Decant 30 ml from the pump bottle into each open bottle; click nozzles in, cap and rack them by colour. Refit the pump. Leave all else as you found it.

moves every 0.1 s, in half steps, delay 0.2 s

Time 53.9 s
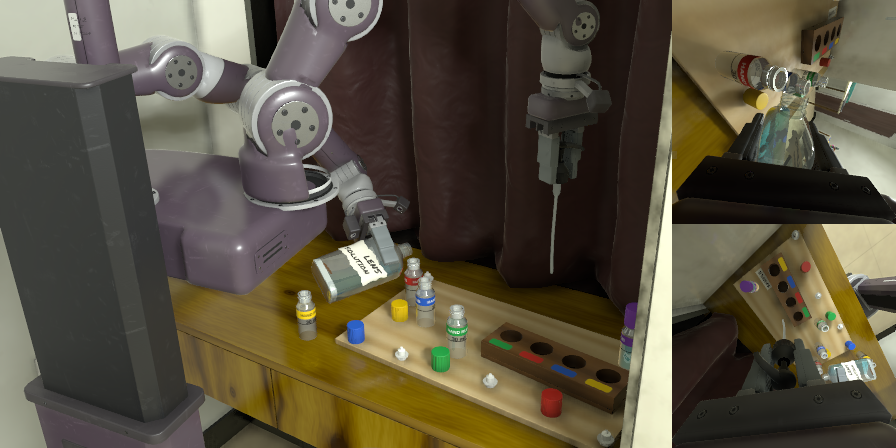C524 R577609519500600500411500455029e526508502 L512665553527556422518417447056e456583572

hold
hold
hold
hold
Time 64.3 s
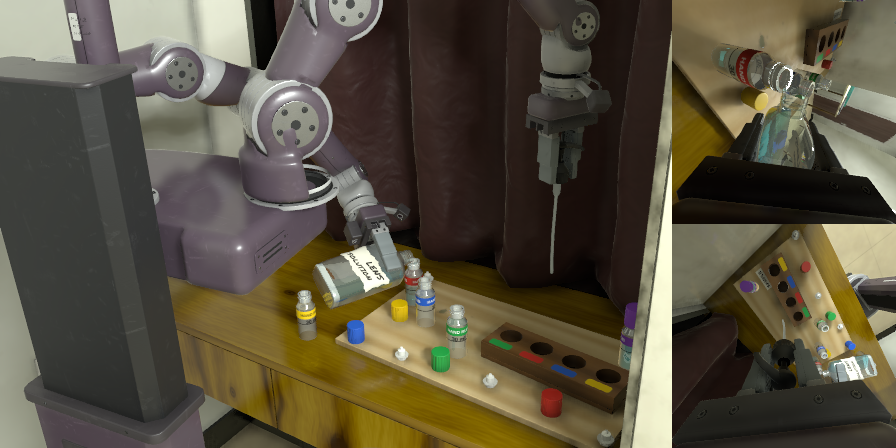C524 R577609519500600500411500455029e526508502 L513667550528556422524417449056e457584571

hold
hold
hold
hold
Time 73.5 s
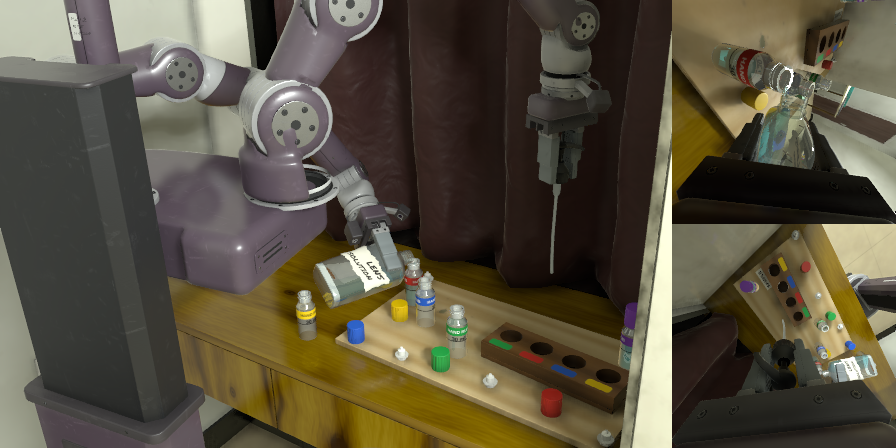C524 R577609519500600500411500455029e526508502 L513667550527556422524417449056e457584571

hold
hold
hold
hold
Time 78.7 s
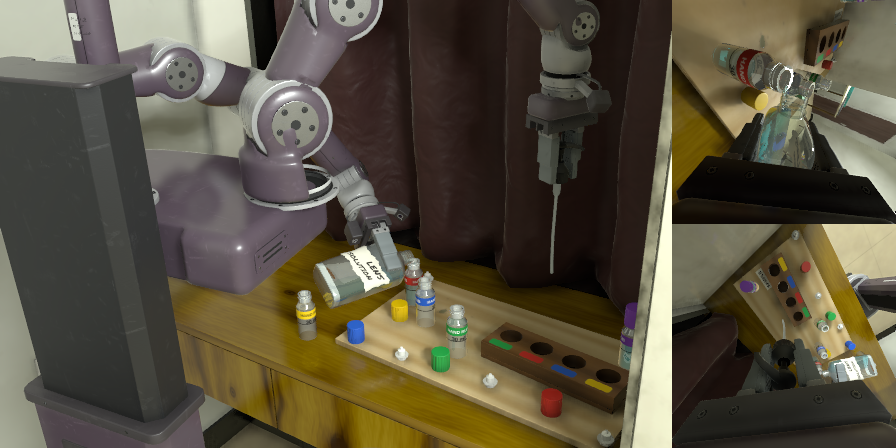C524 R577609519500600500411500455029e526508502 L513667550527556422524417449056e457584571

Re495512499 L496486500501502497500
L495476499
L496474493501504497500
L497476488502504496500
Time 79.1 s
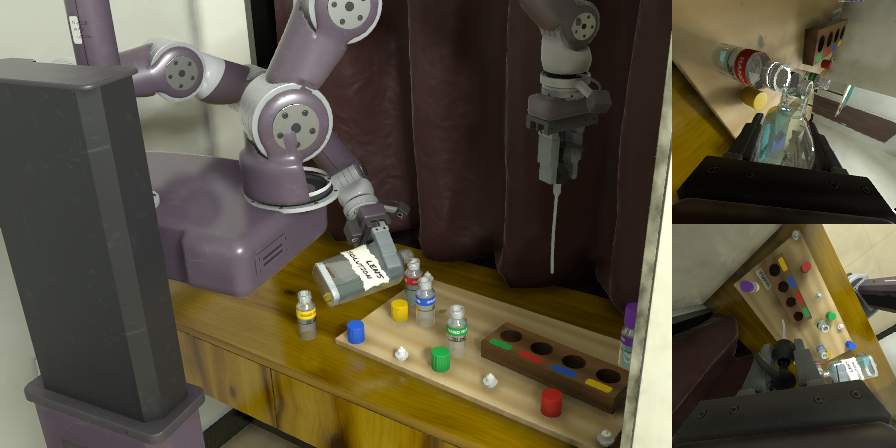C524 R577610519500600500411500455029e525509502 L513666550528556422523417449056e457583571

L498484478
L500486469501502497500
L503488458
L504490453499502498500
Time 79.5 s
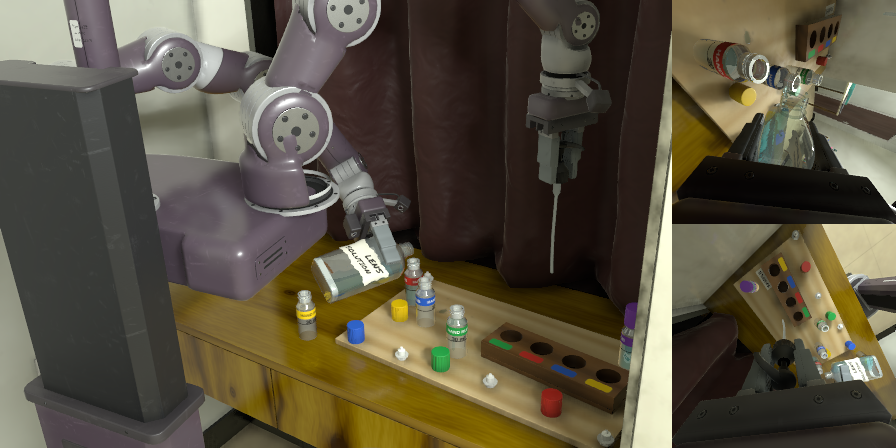C524 R577609519500600500411500455029e525509501 L513662546527556422520417447056e458576569

L506492448
L506496448
L507500454
L505506462499498503500
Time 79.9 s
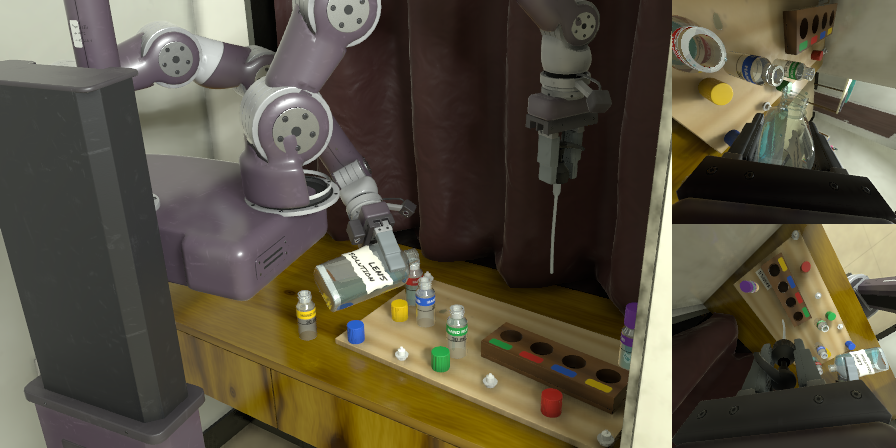C524 R577609519500600500411500455029e525509501 L514661535527556422519417447056e461573563

L503514482498498504500
L499518498498498504500
L499512505
hold
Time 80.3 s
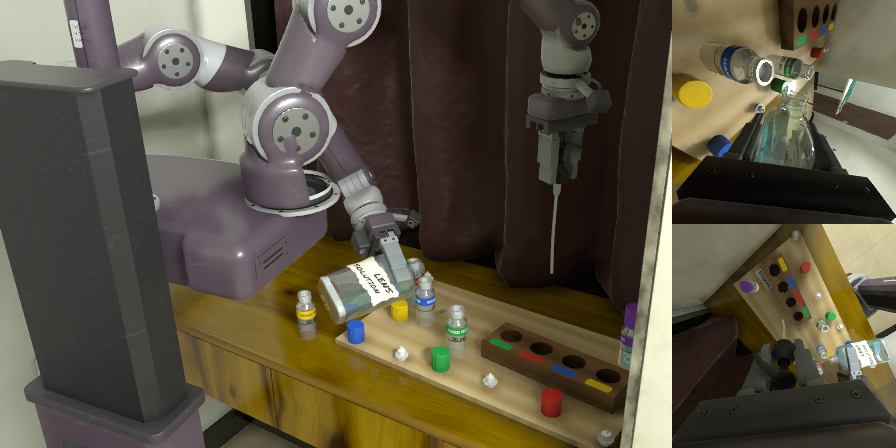C524 R577609519500600500411500455029e525509501 L516664530527556421521417448056e462576561

hold
hold
hold
hold
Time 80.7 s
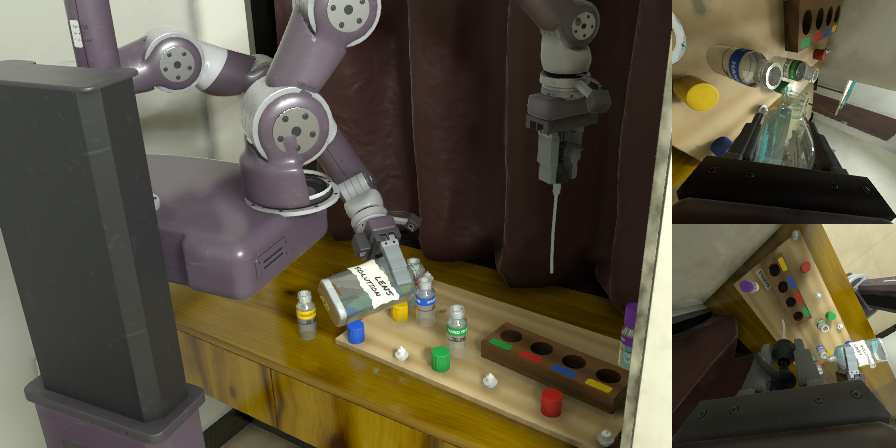C524 R577609519500600500411500455029e525509501 L516665531527556422521417448056e462577561

hold
hold
hold
hold
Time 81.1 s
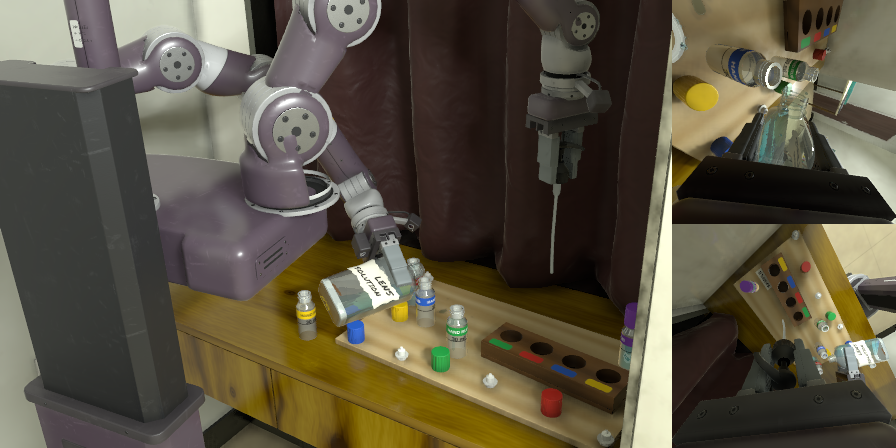C524 R577609519500600500411500455029e525509501 L516665531527556422521417448056e462577561

hold
hold
hold
hold
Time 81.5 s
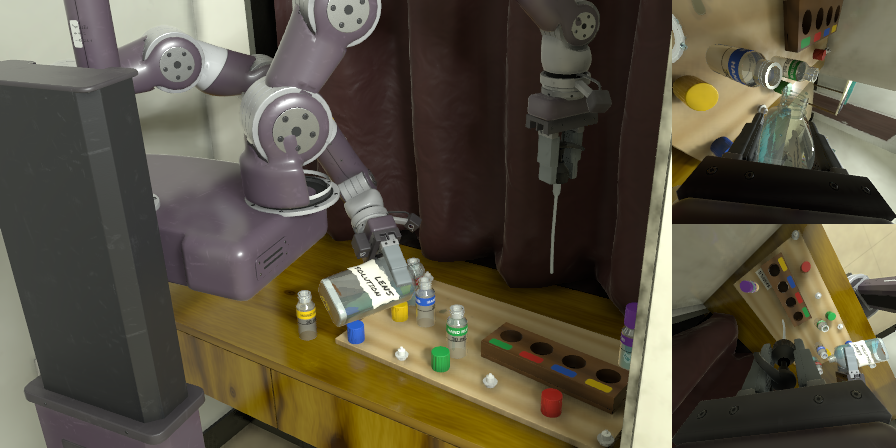C524 R577609519500600500411500455029e525509501 L516665531527556422521417448056e462577561

hold
hold
hold
hold
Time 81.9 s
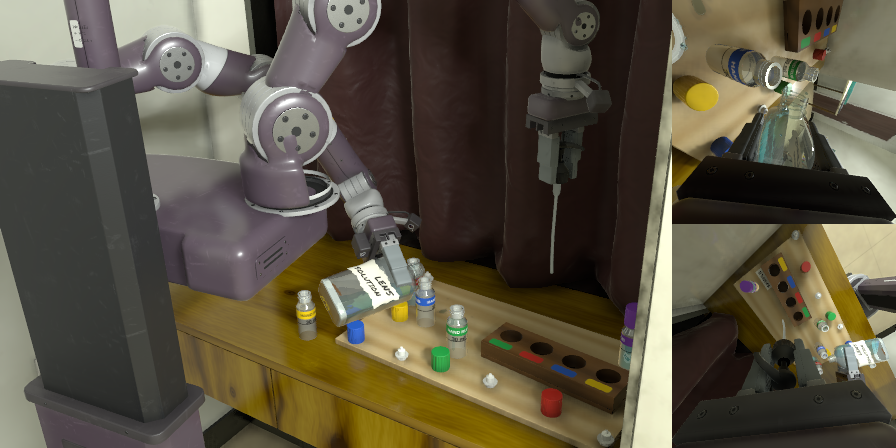C524 R577609519500600500411500455029e525509501 L516665531527556422521417448056e462577561

hold
hold
hold
hold
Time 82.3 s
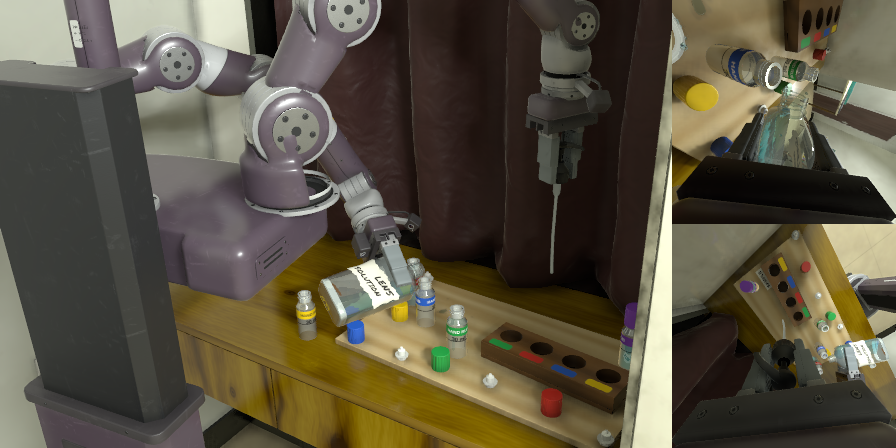C524 R577609519500600500411500455029e525509501 L516665531527556422521417448056e462577561

hold
hold
hold
hold
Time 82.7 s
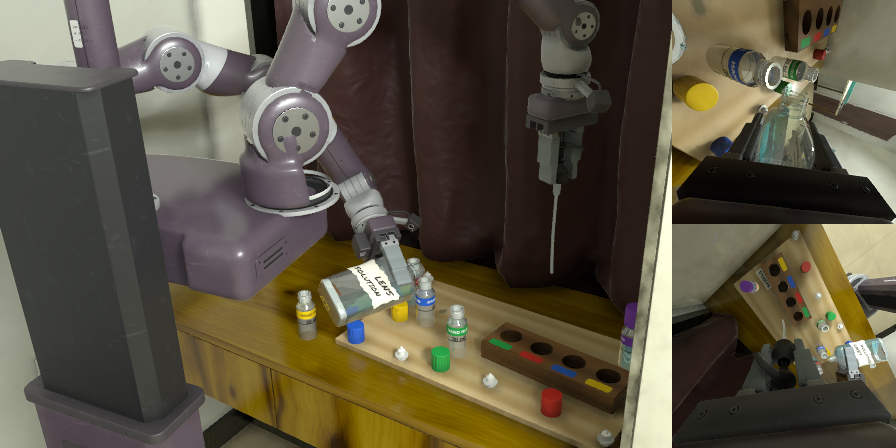C524 R577609519500600500411500455029e525509501 L516665531527556422521417448056e462577561

hold
hold
hold
hold
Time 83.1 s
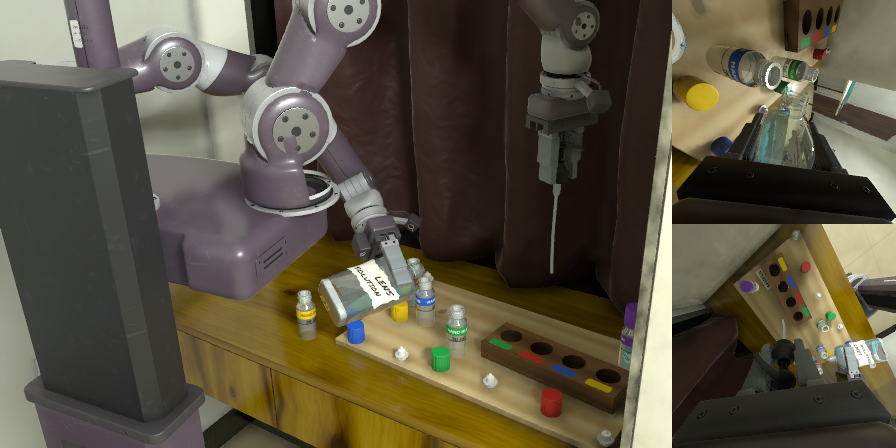C524 R577609519500600500411500455029e525509501 L516665531527556422521417448056e462577561

hold
hold
hold
hold
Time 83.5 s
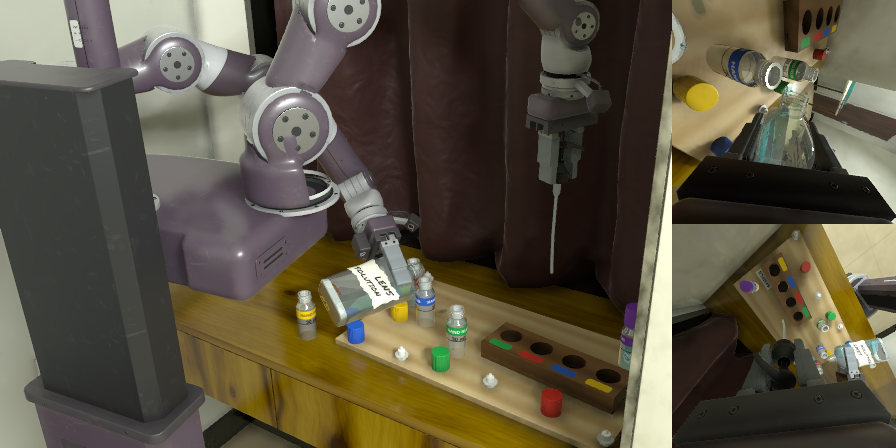C524 R577609519500600500411500455029e525509501 L516665531527556422521417448056e462577561

hold
hold
hold
hold
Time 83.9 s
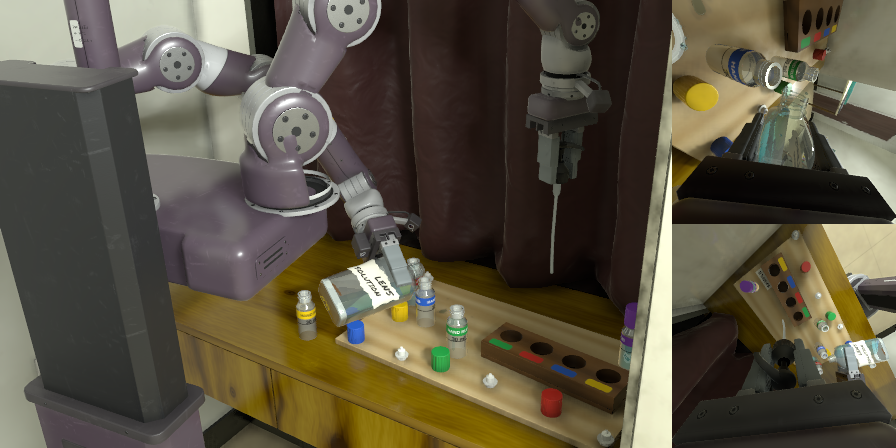C524 R577609519500600500411500455029e525509501 L516665531527556422521417448056e462577561

hold
hold
hold
L497500499500498500500
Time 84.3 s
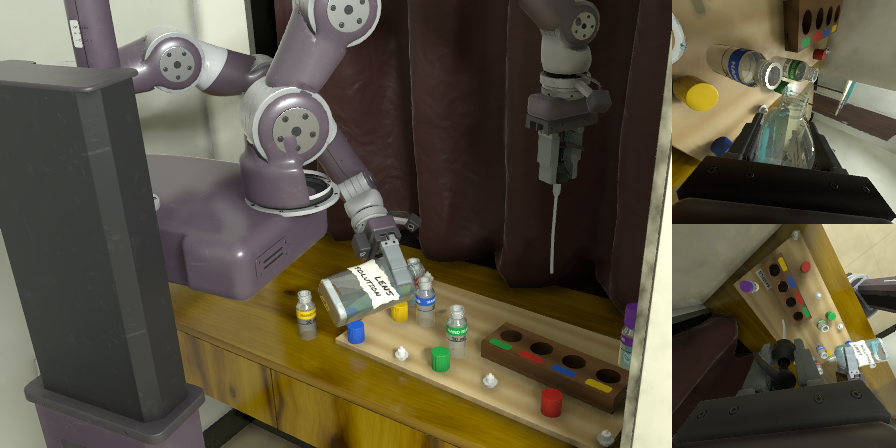C524 R577609519500600500411500455029e525509501 L516665531527556422521417448056e462577561

L497502499499498503500
L497504499498498504500
L499504498499496505500
L499504498497494507500
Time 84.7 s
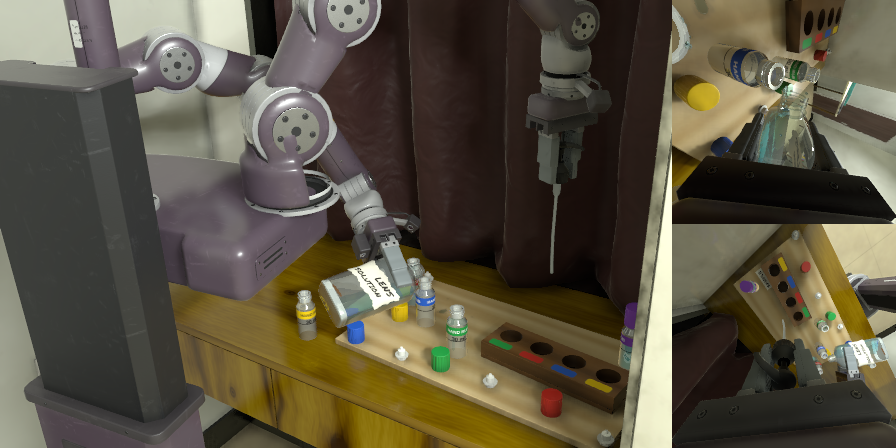C524 R577609519500600500411500455029e525509501 L516665531527556422523417449056e462577561

L498502497497494507500
L498500497498494508500
L498498497498494508500
L501494497496494509500
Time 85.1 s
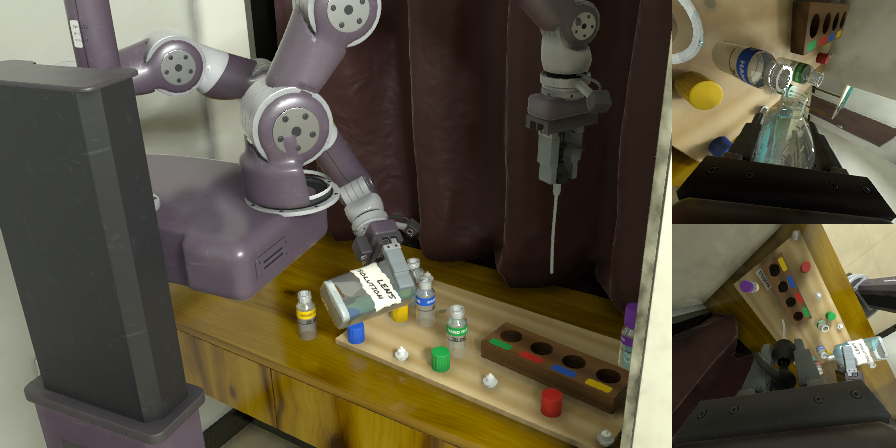C524 R577609519500600500411500455029e525509501 L516667531528556422529418451056e462578561

L501494497495494508500
L501494497497496507500
L499494498499496505500
hold
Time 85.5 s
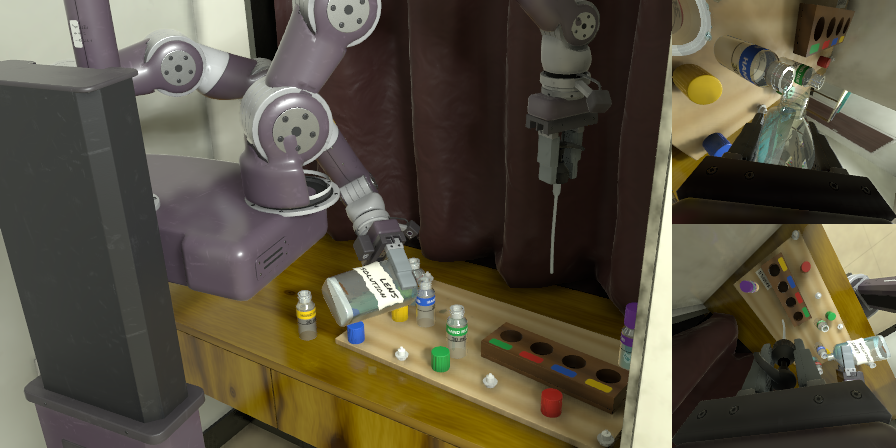C524 R577609519500600500411500455029e525509501 L517666530528556422536418454056e463578560

L497496499499498503500
hold
hold
L499496498
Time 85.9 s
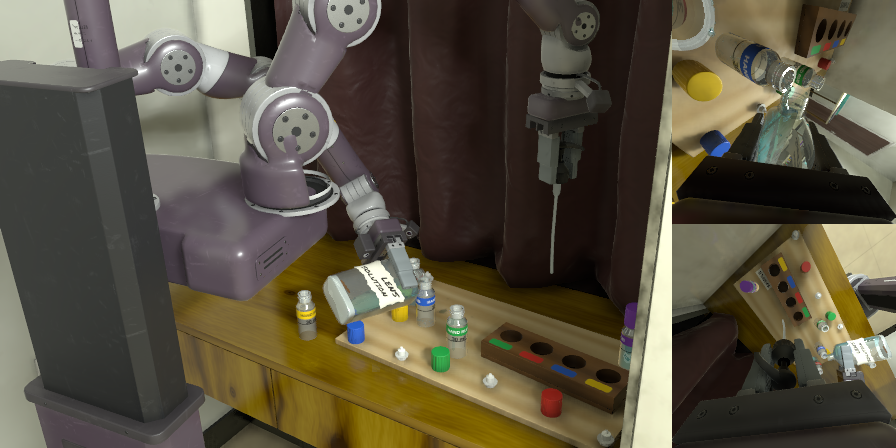C524 R577609519500600500411500455029e525509501 L517666530527556422539419455056e463578560

hold
hold
L497496499498500501500
hold
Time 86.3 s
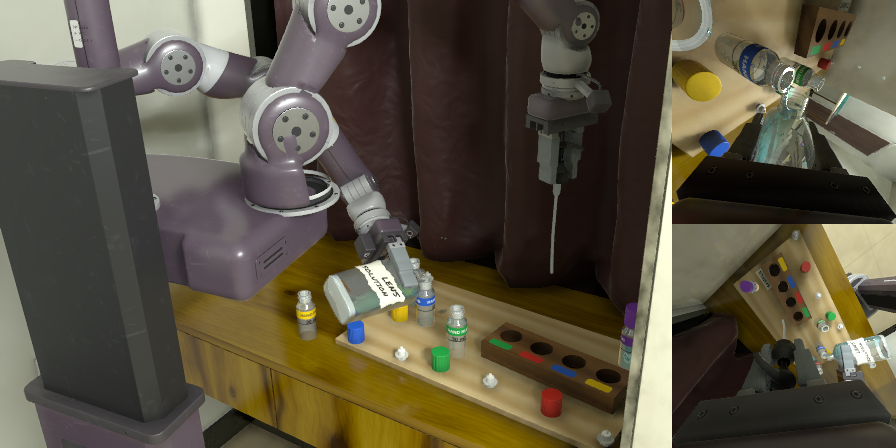C524 R577609519500600500411500455029e525509501 L517666530527556422539419455056e463578560

hold
hold
hold
hold
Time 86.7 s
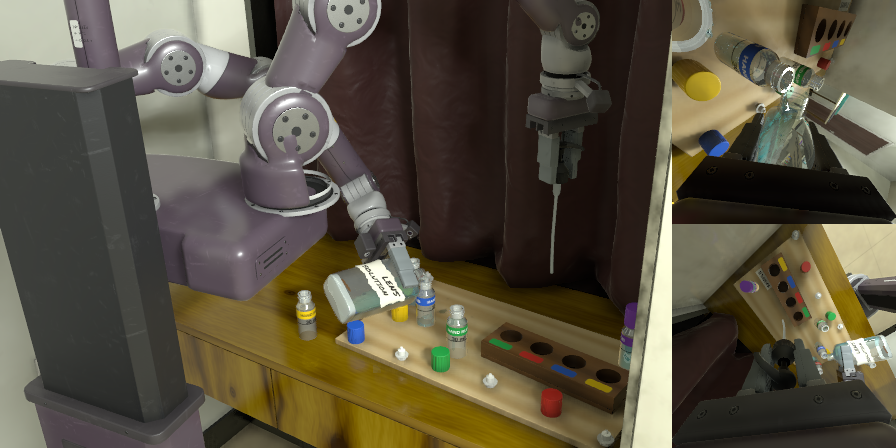C524 R577609519500600500411500455029e525509501 L517666530527556422539419456056e463578560

L497498499500498500500
hold
hold
hold
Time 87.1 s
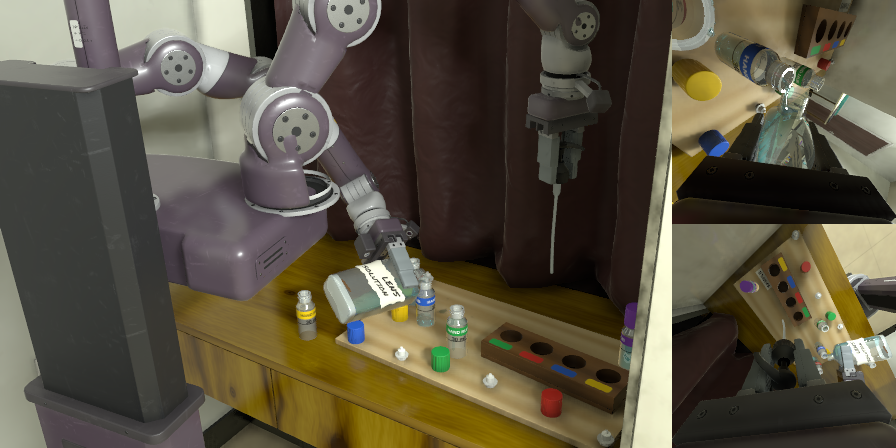C524 R577609519500600500411500455029e525509501 L517666530528556422539419456056e463578560

L497496499499500503500
hold
hold
hold
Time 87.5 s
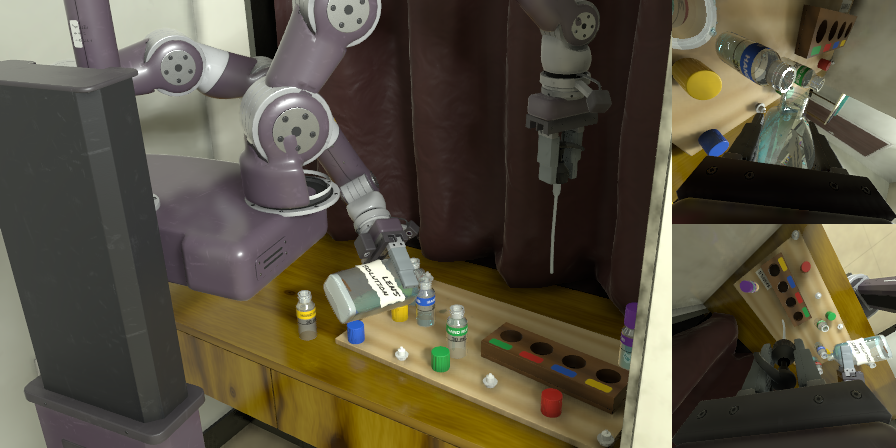C524 R577609519500600500411500455029e525509501 L517666530527556422540420456056e463578560

hold
hold
hold
L499496498
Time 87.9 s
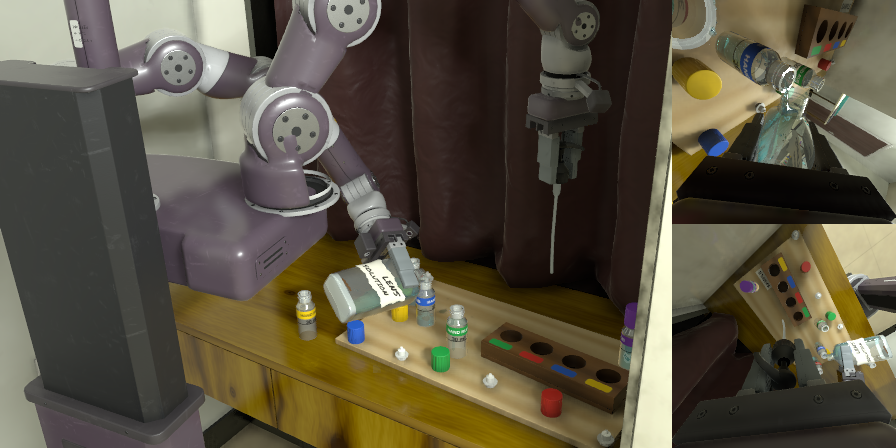C524 R577609519500600500411500455029e525509501 L517666530527556422540420456056e463578560

hold
hold
L497498499498498501500
hold
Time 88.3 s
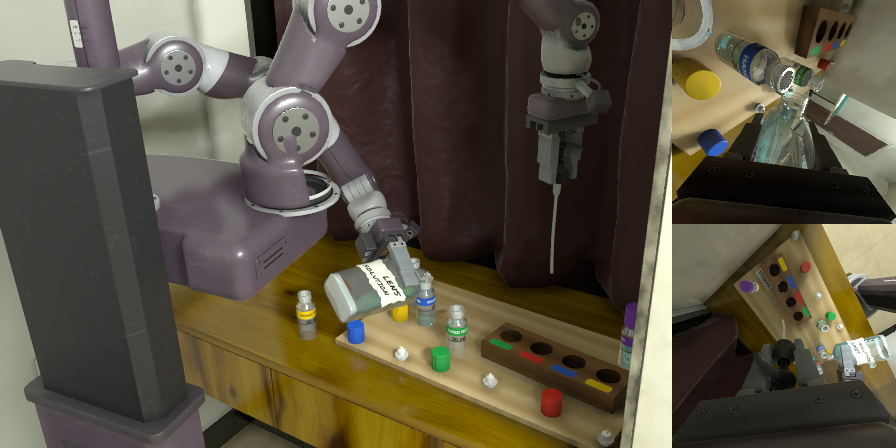C524 R577609519500600500411500455029e525509501 L517665530527556422540420456056e463578560

hold
hold
hold
hold
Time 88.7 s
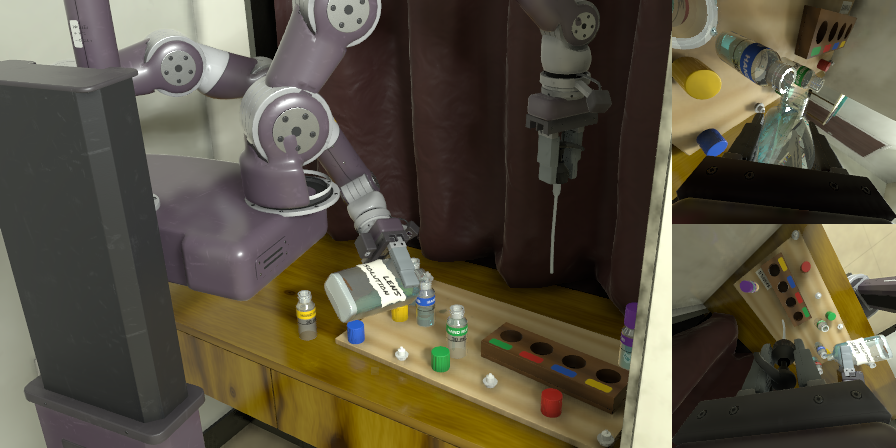C524 R577609519500600500411500455029e525509501 L517665530527556422541420457056e463578560

hold
L497496499
hold
hold
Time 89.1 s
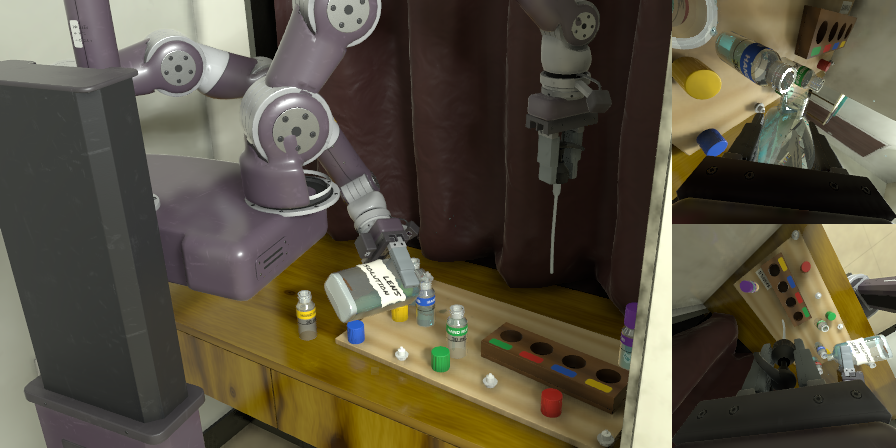C524 R577609519500600500411500455029e525509501 L517665530527556422541420457056e463578560

hold
hold
L496500500501502497500
L496500500501504495500
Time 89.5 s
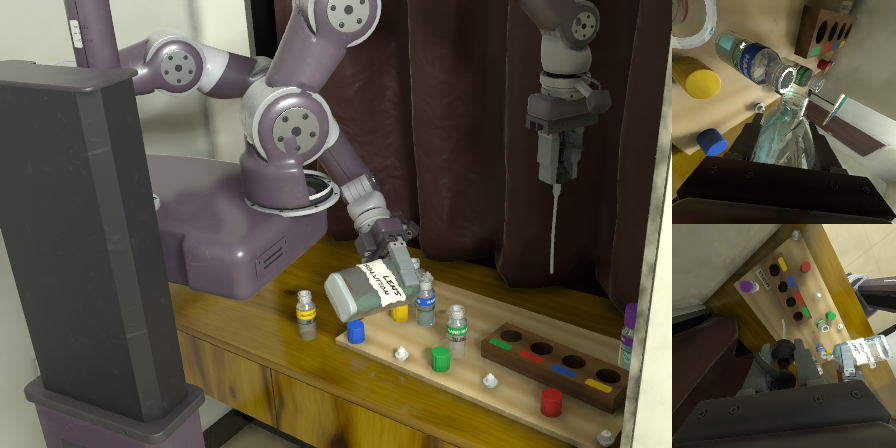C524 R577609519500600500411500455029e525509501 L517665530527556422541420457056e463578560

L496500500503504493500
L494502501503506493500
L494502501502506492500
L496500500502506492500
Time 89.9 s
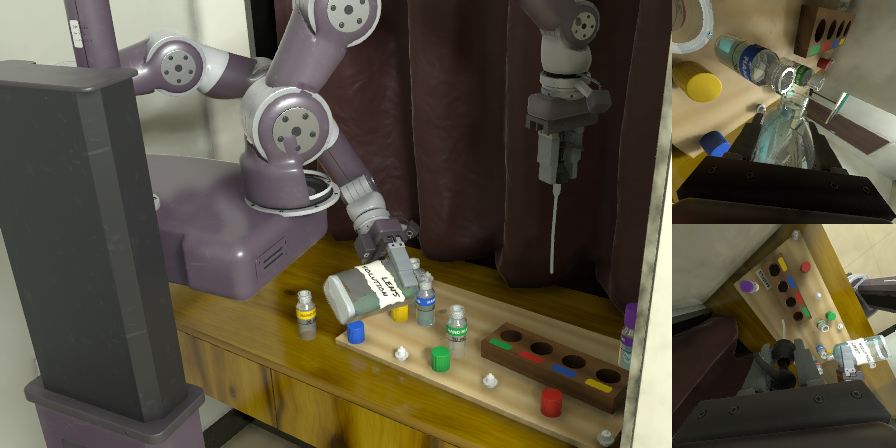C524 R577609519500600500411500455029e525509501 L517666530528556422537419455056e463578560

L496500500503504493500
L494502501503504493500
hold
L496498500501502497500
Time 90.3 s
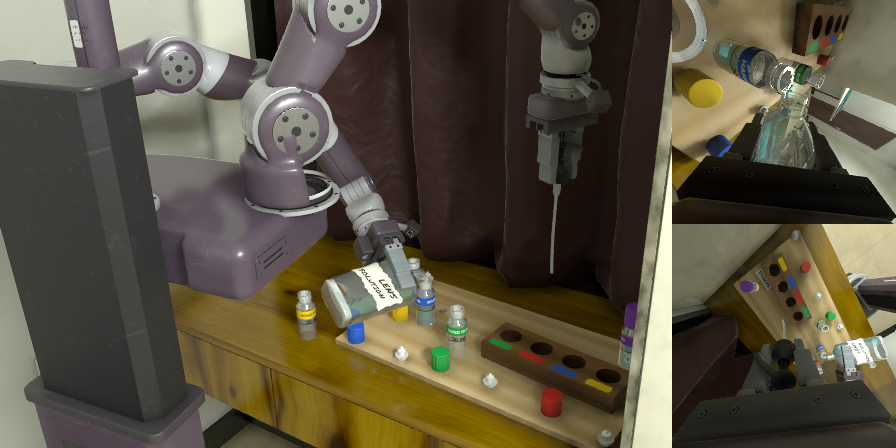C524 R577609519500600500411500455029e525509501 L517667531528556422531418452056e462579560

L497498499
hold
hold
hold
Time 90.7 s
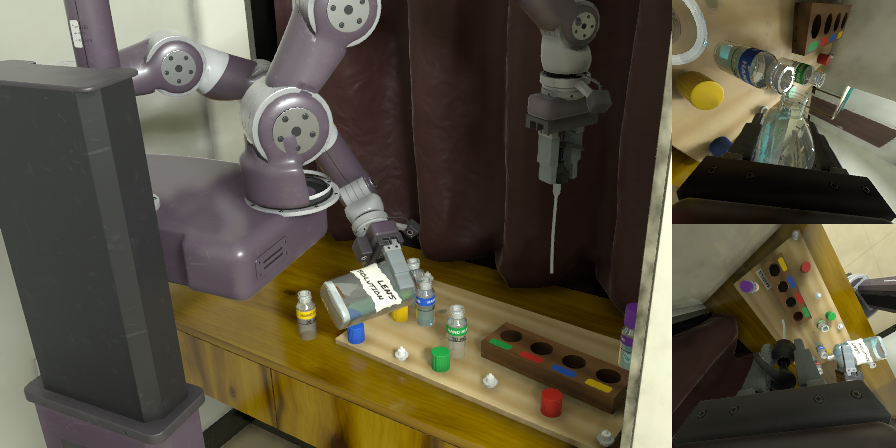C524 R577609519500600500411500455029e525509501 L516667531528556422528418451056e462579561

hold
hold
hold
hold
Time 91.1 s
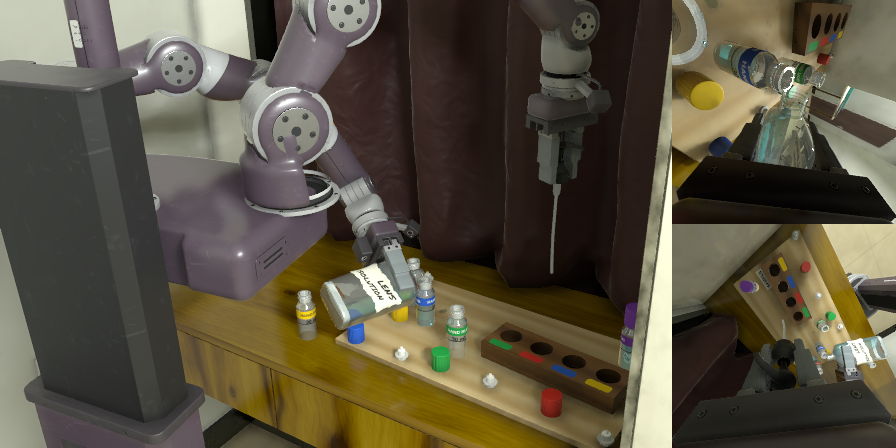C524 R577609519500600500411500455029e525509501 L516667531528556422528418451056e462579561

hold
hold
hold
hold
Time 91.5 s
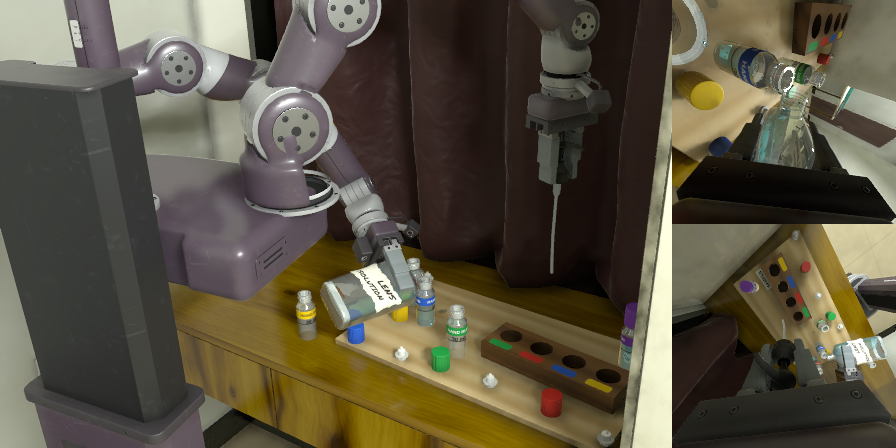C524 R577609519500600500411500455029e525509501 L516667531528556422529418451056e462579561

hold
hold
hold
hold
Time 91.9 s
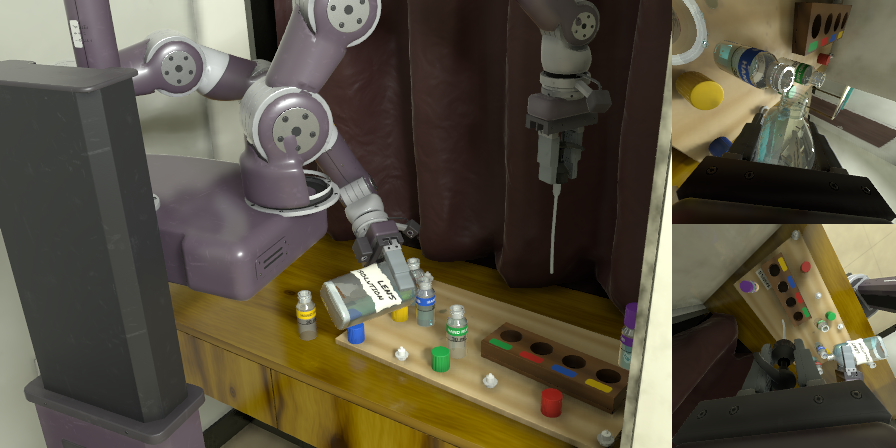C524 R577609519500600500411500455029e525509501 L516667531528556422529418451056e462579561

hold
hold
hold
hold
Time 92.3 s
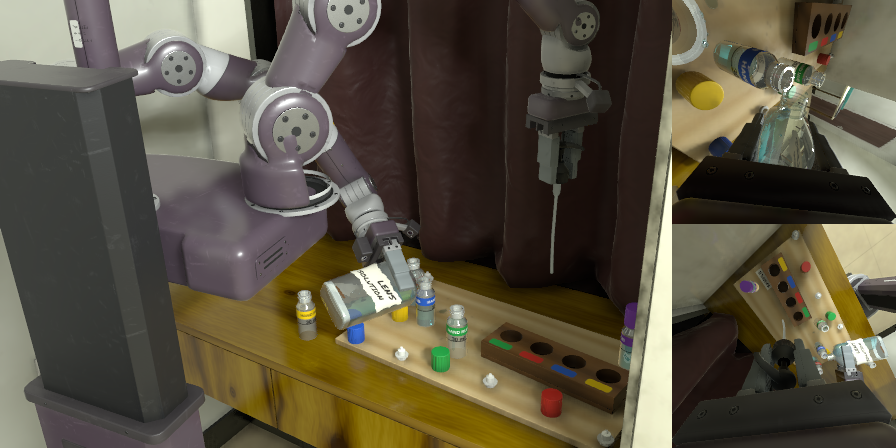C524 R577609519500600500411500455029e525509501 L516667531528556422529418451056e462579561

hold
hold
hold
hold
